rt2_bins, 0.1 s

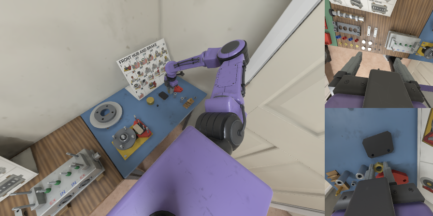R 460 -507 33, 1 0 -100, 99 -14 1, 26. L 421 429 379, 0 0 -100, 0 -100 0, 94. Base. Head -46 56. Camera 100 -52 658, 39 -40 -83, -72 -70 0

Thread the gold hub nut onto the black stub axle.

0 125 145 134 127 129 147 205 128 128 128 128 128 128 0 128 128 128 128 128
